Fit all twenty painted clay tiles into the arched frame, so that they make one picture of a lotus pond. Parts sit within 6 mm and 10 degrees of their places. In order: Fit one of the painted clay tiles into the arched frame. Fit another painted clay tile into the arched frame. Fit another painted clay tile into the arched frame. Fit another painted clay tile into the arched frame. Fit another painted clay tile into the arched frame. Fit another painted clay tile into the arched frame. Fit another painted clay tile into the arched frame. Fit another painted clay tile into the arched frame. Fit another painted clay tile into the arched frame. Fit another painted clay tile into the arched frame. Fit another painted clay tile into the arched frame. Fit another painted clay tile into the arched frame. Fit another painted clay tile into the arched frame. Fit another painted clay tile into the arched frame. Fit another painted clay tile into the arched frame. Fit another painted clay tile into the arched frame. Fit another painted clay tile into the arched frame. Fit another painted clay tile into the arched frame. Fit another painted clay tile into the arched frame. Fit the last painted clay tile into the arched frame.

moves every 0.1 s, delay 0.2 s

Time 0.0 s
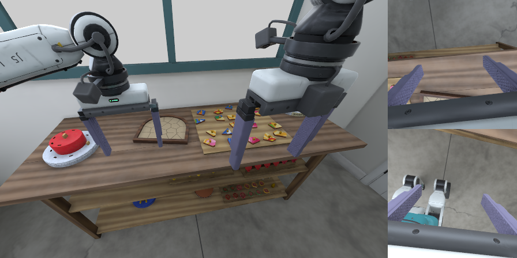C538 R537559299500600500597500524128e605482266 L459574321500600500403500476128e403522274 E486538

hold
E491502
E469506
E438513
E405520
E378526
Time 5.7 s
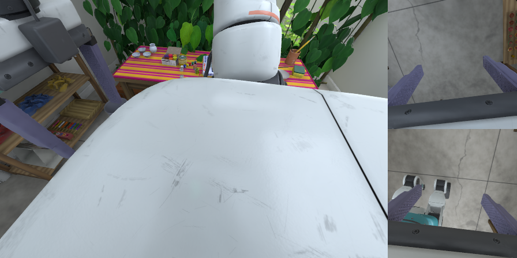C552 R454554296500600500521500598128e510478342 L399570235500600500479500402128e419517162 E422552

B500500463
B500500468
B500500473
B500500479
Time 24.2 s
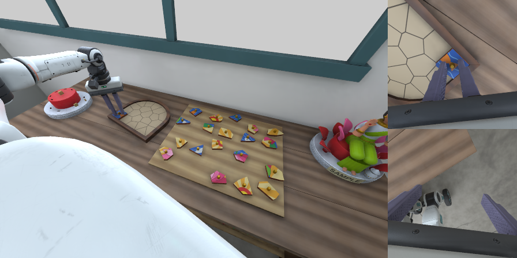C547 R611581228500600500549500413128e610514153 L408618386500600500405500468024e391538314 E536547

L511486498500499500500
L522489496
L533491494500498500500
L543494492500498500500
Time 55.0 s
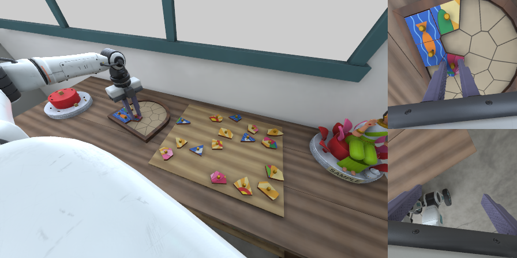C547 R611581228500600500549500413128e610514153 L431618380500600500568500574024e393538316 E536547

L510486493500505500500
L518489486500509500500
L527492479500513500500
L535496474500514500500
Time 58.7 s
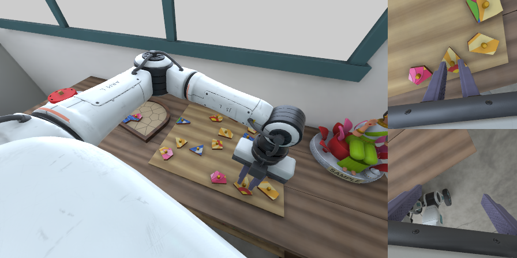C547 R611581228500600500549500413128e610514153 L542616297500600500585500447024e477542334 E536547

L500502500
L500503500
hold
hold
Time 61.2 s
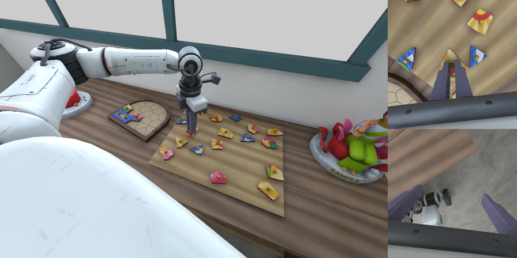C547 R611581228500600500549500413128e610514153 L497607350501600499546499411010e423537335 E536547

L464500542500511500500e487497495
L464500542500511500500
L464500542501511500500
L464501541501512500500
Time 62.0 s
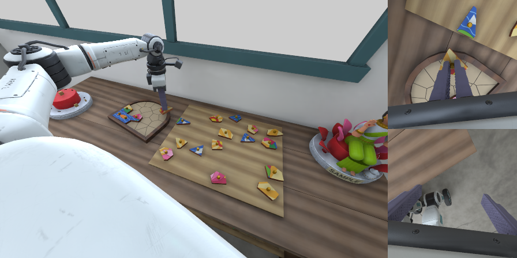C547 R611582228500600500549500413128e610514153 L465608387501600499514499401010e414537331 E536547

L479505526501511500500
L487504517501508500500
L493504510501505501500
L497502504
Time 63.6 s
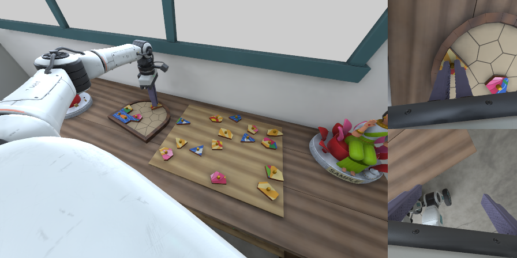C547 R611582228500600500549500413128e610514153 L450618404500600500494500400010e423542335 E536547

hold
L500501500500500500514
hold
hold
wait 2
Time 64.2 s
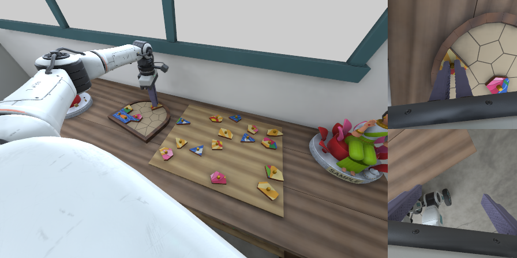C547 R611582228500600500549500413128e610514153 L450618404500600500494500400010e423542335 E536547

hold
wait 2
L500492500
L500485499
L502484495500497500500
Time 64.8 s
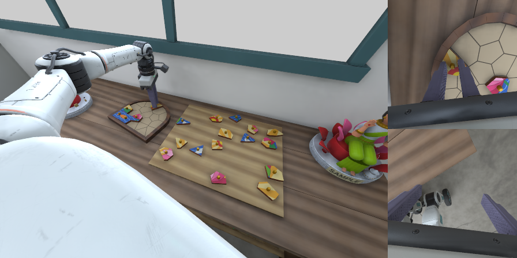C547 R611582228500600500549500413128e610514153 L450618404500600500494500400024e423542335 E536547

L504486488500494500500
L507489478500489500500
L510491468500484500500
L513495459500482499500
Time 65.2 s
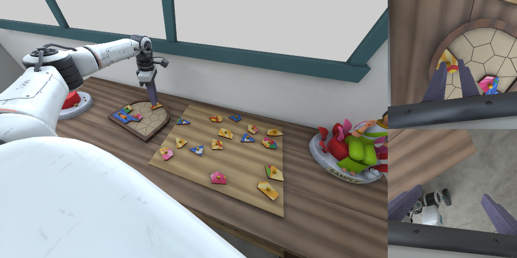C547 R611582228500600500549500413128e610514153 L451612400500600500500500400024e419540334 E536547

L515498452499482499500
L516500449499482500500
L517501449499482500500
L517501449499482499500
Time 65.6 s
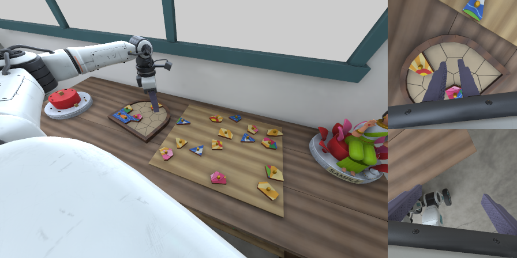C547 R611582228500600500549500413128e610514153 L457610382500600501527501404024e407538327 E536547

L517500448499482499500
L516502448499482500500
L516504449498482500500
L517505450498482499500
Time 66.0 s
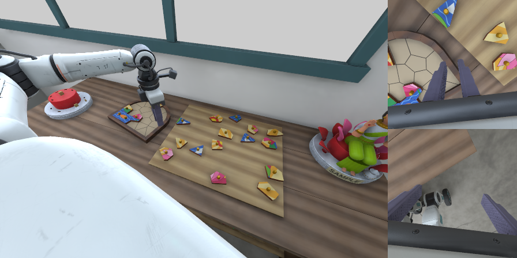C547 R611582228500600500549500413128e610514153 L464610359500600501552501415024e400538322 E536547

L516506451499482499500
Re499500500 L513507459499482500500e502498502
L510506469499483500500
L507504480499488500500
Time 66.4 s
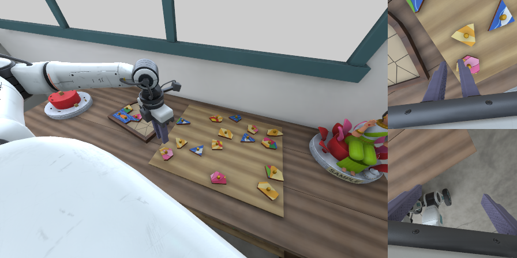C547 R611582228500600500549500413128e610514153 L471612338500600501573500432024e398539320 E536547

L504504488499493500500
L502503495
hold
hold
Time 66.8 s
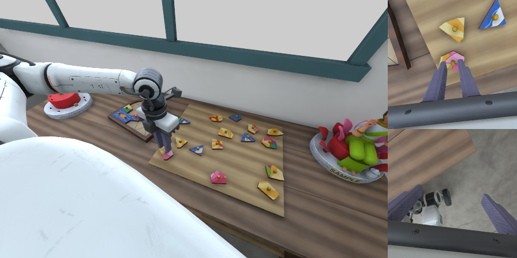C547 R611581228500600500549500413128e610514153 L473613330500600500583500444024e399538322 E536547

hold
L500504500
L500508500
L500510500
L500510500
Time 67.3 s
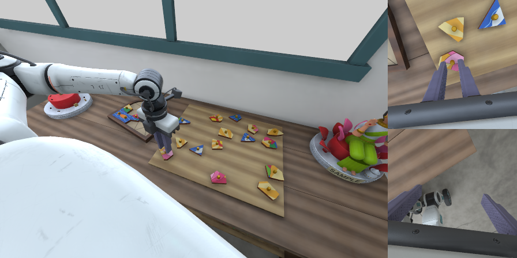C547 R611581228500600500549500413128e610514153 L474614330500600500583500444024e399538322 E536547

L500507499
L500503500500499500483
L500502500
L500503500500500500500
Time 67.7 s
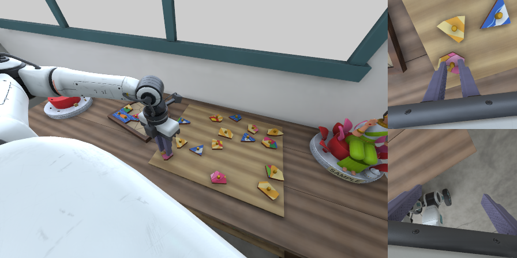C547 R611581228500600500549500413128e610514153 L474618330500600500583500444024e400539322 E536547

hold
hold
hold
hold
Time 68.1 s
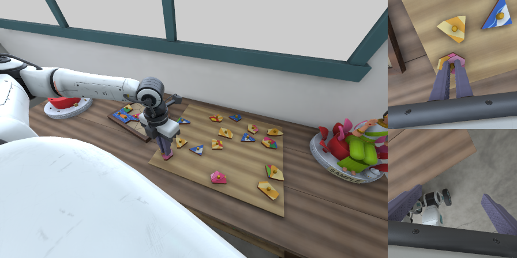C547 R611581228500600500549500413128e610514153 L474619330500600500583500445011e400539322 E536547

L500500500500500500496
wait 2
L500494500
L500487500500501500500
L499483503500503500500
L497482506500507500500
L494484511500512500500
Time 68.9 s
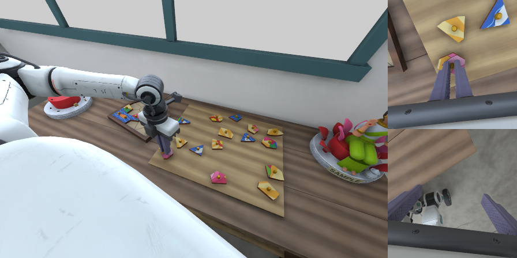C547 R611581228500600500549500413128e610514153 L474616330500600500583500444010e400539322 E536547

L491487516500517500500
L489490520500519500500
L487492523500519500500
L486495525500519500500
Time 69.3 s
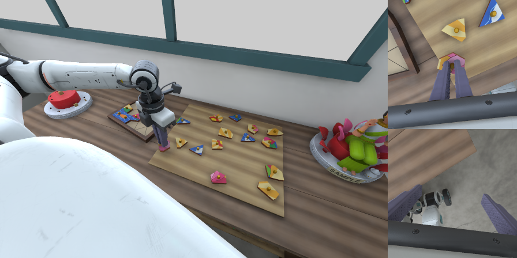C547 R611581228500600500549500413128e610514153 L471609334500600500572500430010e397537320 E536547

L486498525500519500500
L486500525501519501500
L486500525501519501500
L486500525501519500500
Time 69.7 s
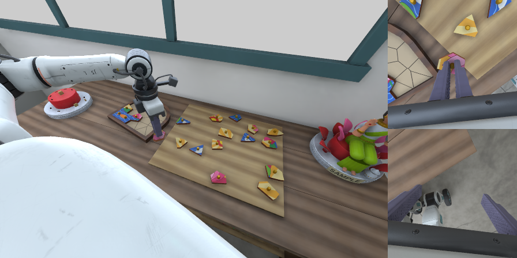C547 R611581228500600500549500413128e610514153 L465607345500600499549499413010e395537318 E536547

L486500525500519500500
L486500525500520500500
L487500525501520500500
L487499525501519500500
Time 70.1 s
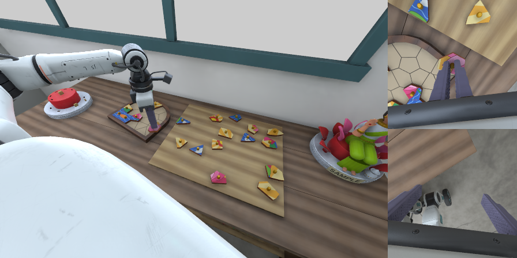C547 R611581228500600500549500413128e610514153 L459607356500600500522500402010e395537318 E536547

L486499525500519500500
L486500525500519500500
L486500525501519500500
L486500525501519501500
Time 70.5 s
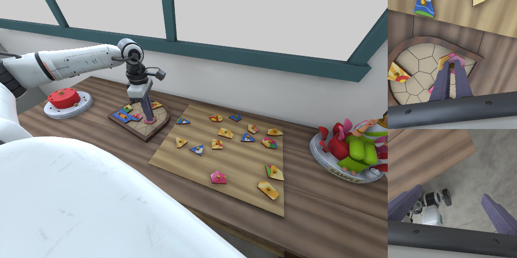C547 R611581228500600500549500413128e610514153 L453607367500600499493499400010e396537319 E536547

L487501525501520501500
L487504525500520500500e507498507
Re501503500 L487506524500519500500e508497507
L489506520501519500500
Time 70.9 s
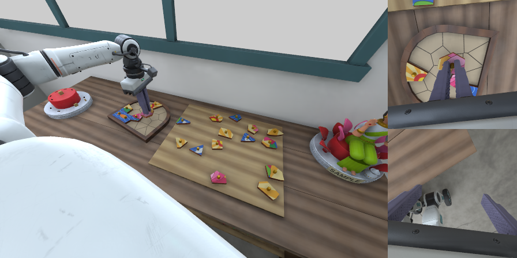C547 R611581228500600500549500413128e610514153 L447607378500600500464500407010e398538321 E536547

L492505515501518500500
L494504509501513500500
L497503505500508501500
L499502503
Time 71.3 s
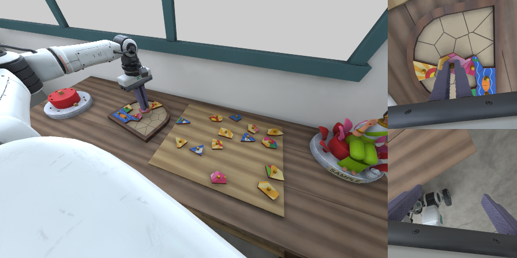C547 R611581228500600500549500413128e610514153 L442610386500600500442500419010e402537324 E536547

L500501501500501500500
hold
hold
L500504500
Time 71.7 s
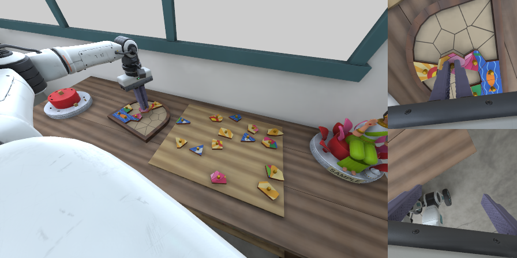C547 R611581228500600500549500413128e610514153 L441611388499600500433499425010e403537324 E536547

L500509500
L500511500
L500511500
L500508500
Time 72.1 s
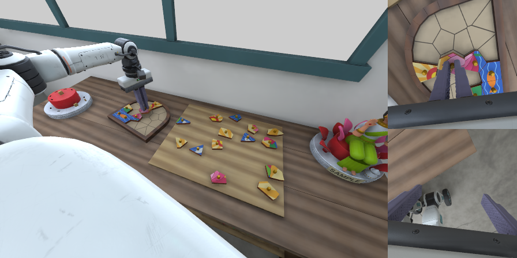C547 R611581228500600500549500413128e610514153 L441612388500600500433500425010e403538324 E536547

L500506499
L499504499
L499503500
hold
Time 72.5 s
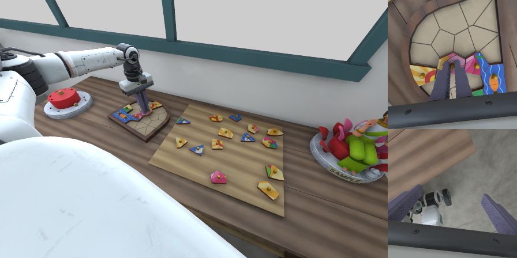C547 R611581228500600500549500413128e610514153 L441617388500600500433500425010e403539325 E536547

hold
L500500500500500500514
hold
hold
hold
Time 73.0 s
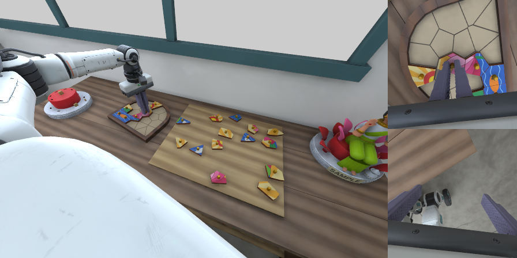C547 R611581228500600500549500413128e610514153 L441618388500600500433500425010e403539324 E536547

hold
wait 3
L501493500
L501486499
L505484498
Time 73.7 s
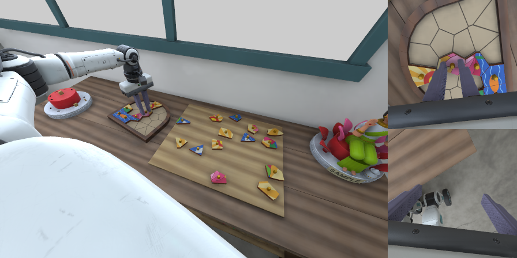C547 R611581228500600500549500413128e610514153 L441618388500600500433500425024e403539324 E536547

L511486496
L522489493
L532492489
L541495486
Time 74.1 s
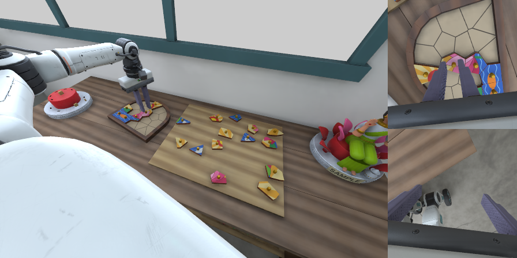C547 R611581228500600500549500413128e610514153 L443611387500600500433500425024e403538324 E536547

L547498484
L550501483e520498513
L550501483e523498513
L550500483e525499513
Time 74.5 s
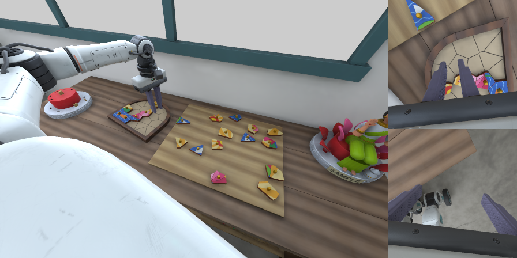C547 R611581228500600500549500413128e610514153 L461609382500600500433500425024e408537328 E536547

L550500483e528499514
L551500483
L550500483
L550500483
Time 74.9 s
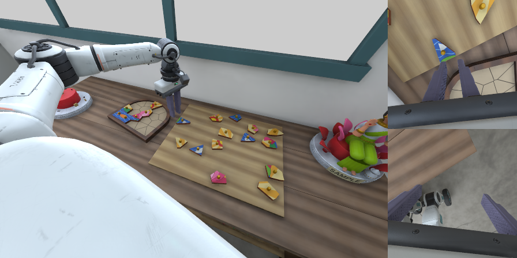C547 R611581228500600500549500413128e610514153 L483609374500600500433500425024e420537334 E536547

L550500484
L550500484
L550500483
L550500483
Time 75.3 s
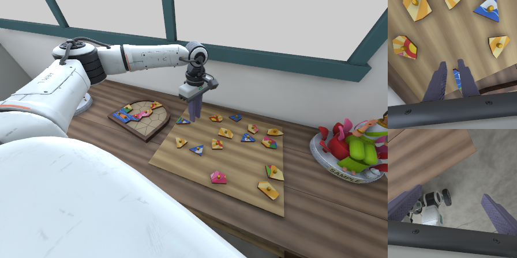C547 R611581228500600500549500413128e610514153 L505609367499600500433499425024e436537338 E536547

L550500483
L550501483
L550503484e546498493
L550505484
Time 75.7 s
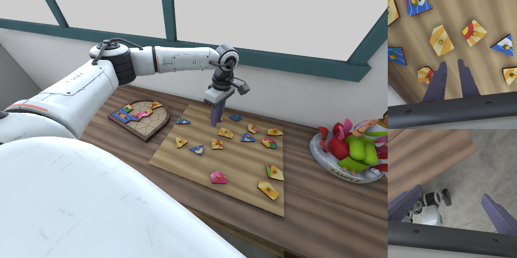C547 R611581228500600500549500413128e610514153 L527609359499600500433499425024e455538339 E536547

L548505485
L539506487
L530506490
L520505493
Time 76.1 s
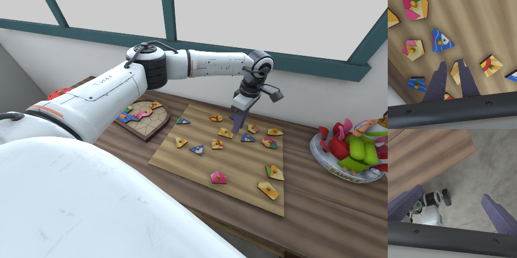C547 R611581228500600500549500413128e610514153 L549611352499600499433499425024e476538334 E536547

L511503496
L504502499
L501501500
hold
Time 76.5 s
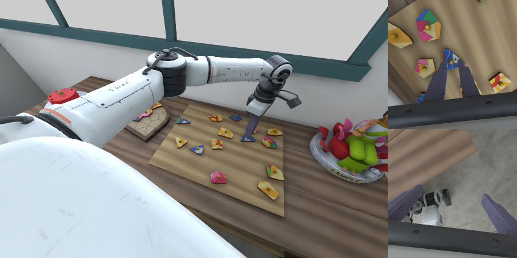C547 R611581228500600500549500413128e610514153 L558613348500600500433499425024e486540330 E536547

hold
L500504500
L500508500
L500511500
L500510500
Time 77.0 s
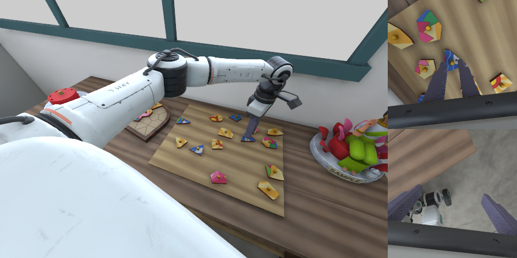C547 R611581228500600500549500413128e610514153 L559613348500600500433500425024e486540330 E536547

L500507500
L500503500500500500483
L500502500
L500502500
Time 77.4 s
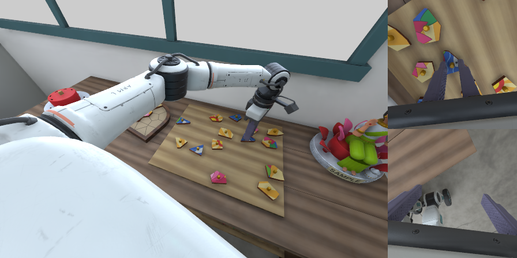C547 R611581228500600500549500413128e610514153 L559618348500600500433500426024e486542329 E536547

L500502501
hold
hold
L500501500500500500496
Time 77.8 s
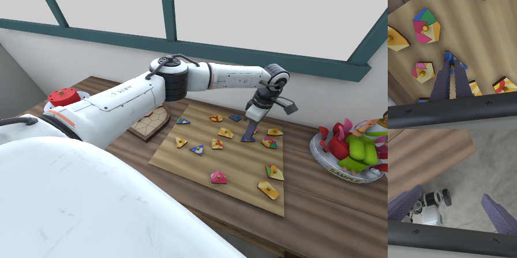C547 R611581228500600500549500413128e610514153 L559618348500600500433500426010e487542329 E536547

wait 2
L500495501500500500504
L499489501
L495483501500499500500
L488482501500498500500
L478484503500497500500
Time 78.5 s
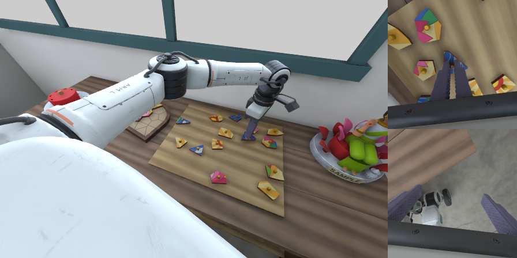C547 R611581228500600500549500413128e610514153 L558615348500600500433500425010e486541330 E536547

L468487506500496500500
L458489507499495500500
L452490508499495500500
L449494508499495501500
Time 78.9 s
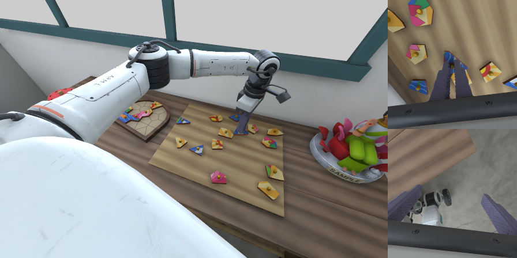C547 R611581228500600500549500413128e610514153 L547609350501600501437501422010e475537335 E536547

L449498508499495501500
L449500508500495501500
L449500508500495501500
L449500508499495501500
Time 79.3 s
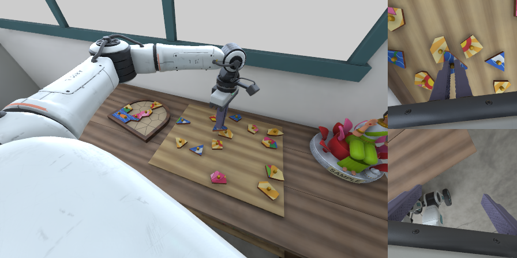C547 R611581228500600500549500413128e610514153 L525607354501600500444500417010e453536339 E536547

L449500508499495500500
L449500508500495500500
L449500509500495501500
L449500509500495501500
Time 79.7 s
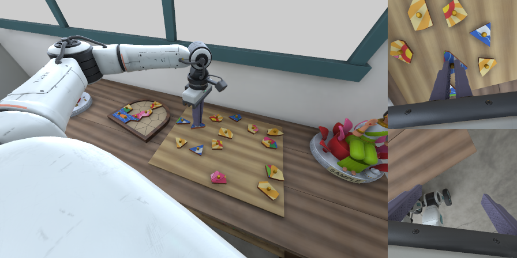C547 R611581228500600500549500413128e610514153 L505607357501600500449500414010e432536338 E536547

L449500508500496501500
L449500508499496501500
L449501508499495500500
L449501508500495500500
